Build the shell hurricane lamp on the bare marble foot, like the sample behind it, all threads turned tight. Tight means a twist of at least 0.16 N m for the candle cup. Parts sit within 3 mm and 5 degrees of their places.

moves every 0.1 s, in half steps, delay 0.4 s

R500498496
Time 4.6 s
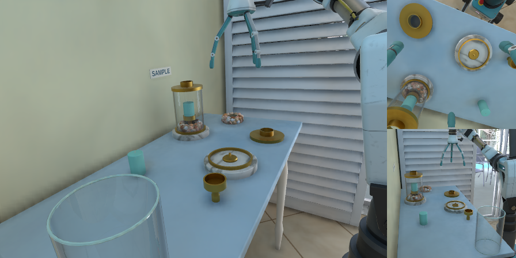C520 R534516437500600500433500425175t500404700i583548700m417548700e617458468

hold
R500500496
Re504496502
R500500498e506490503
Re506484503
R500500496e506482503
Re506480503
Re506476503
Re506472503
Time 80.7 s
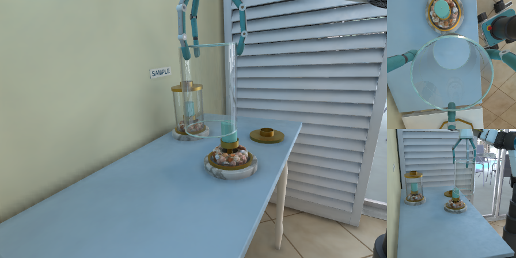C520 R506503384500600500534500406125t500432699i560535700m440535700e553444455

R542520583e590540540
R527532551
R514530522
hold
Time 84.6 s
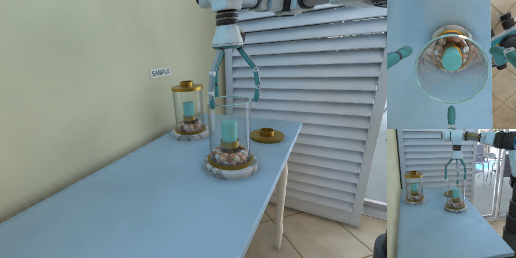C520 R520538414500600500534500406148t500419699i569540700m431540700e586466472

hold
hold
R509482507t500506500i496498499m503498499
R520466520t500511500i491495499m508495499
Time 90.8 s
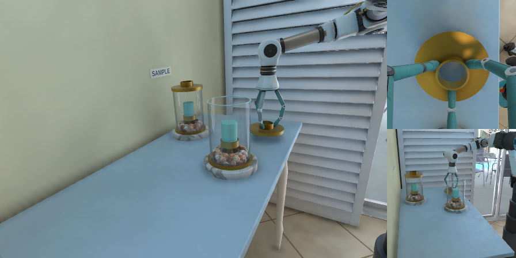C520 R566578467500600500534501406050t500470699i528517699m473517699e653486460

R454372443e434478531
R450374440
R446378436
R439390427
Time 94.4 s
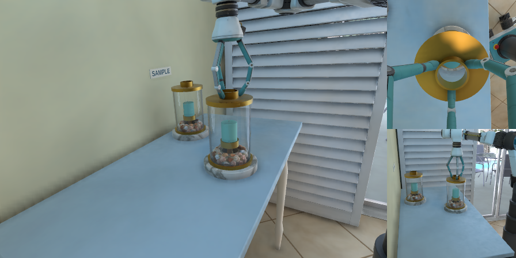C520 R520535414500600500534500406050t500469699i528516699m472516699e586464472

R502496498t500505499i493496498m507496498
Rt500499500i501500500m499500500
R502494498t500499500i501500500m499501500
Rt500499500i501501500m499501500
R500492496t500498500i502501500m499501500
R500484496t500494500i505503500m495502500
R500474496t500491500i507504500m493504500
R502452498
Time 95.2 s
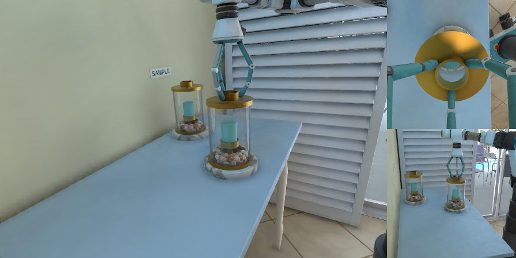C520 R520535414500600500534500406055t500467699i530517699m471517699e586464472

R504432496e508480499
R513416489e510474499
R528414481e514472499
R552426467
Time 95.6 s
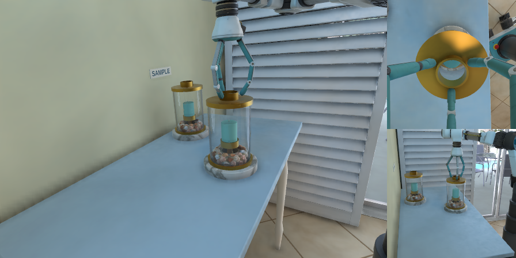C520 R520534414500600500534500406066t500461699i534520699m466519699e586464472

R571446457
R575468456
R564482461
R541492474
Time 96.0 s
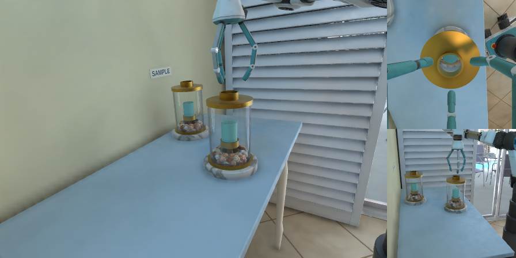C520 R522522413500600500534500406072t500458699i537522699m463521699e586460472

hold
hold
hold
hold
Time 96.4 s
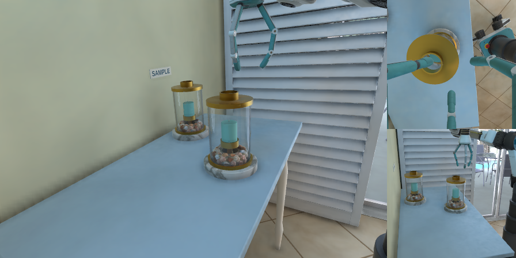C520 R533515406499600501534501406072t500458699i537522699m463521699e589458472

R502498496
hold
hold
hold
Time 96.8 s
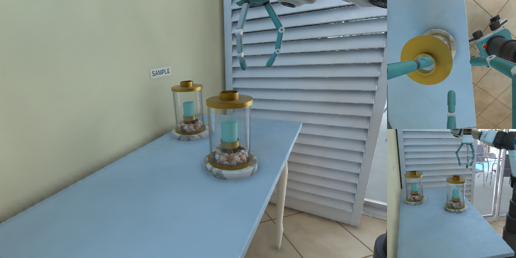C520 R535514405500600501534501406072t500458699i537522699m463521699e589458472

hold
hold
hold
hold
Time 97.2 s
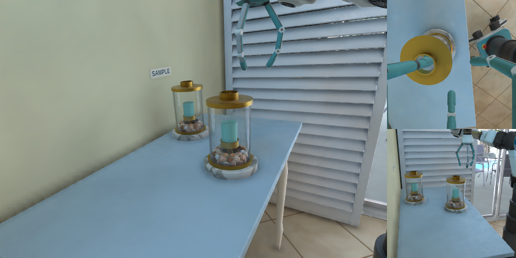C520 R535515405500600500534500406072t500458699i537522699m463521699e589458472

hold
hold
hold
hold
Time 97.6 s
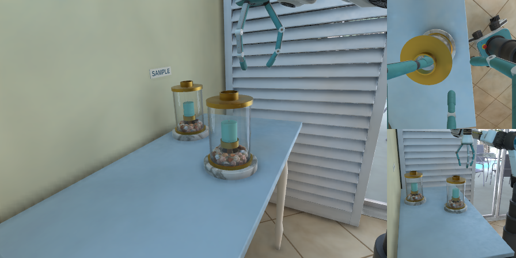C520 R535515405500600500534500406072t500458699i537522699m463521699e589458472

done
